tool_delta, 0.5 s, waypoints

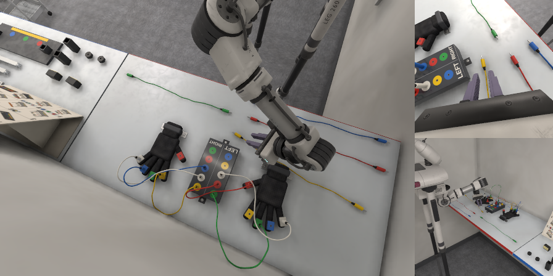R 109 624 180, -52 76 40, 61 0 79, 21. Base. Camera 1534, -7 95 29, 100 7 0

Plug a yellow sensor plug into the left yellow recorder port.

R511500554502516497500
